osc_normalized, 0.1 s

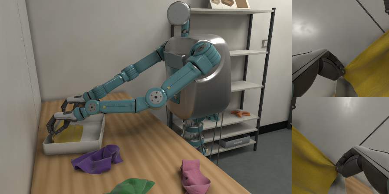R 732 -92 87, 49 -8 -87, 86 -13 50, 0, tips 16 43 122, 20 57 125, 5 55 124. L 767 142 88, 50 -7 -86, -85 13 -50, 0, tips 16 -43 122, 19 -57 125, 4 -56 124. Base. Camera 596 1167 532, -24 -93 -29, -97 25 -2

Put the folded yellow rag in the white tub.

[-0.009, -0.005, -0.008, -0.002, -0.006, 0.000, 1.00, 0.000, 0.000, 0.000, 0.000, 0.000, 0.000, 0.000, 0.000, 0.000, -0.017, -0.001, -0.007, 0.000, 0.000, 0.000, 1.00, 0.000, 0.000, 0.000, 0.000, 0.000, 0.000, 0.000, 0.000, 0.000, 0.000, 0.000, 0.000]
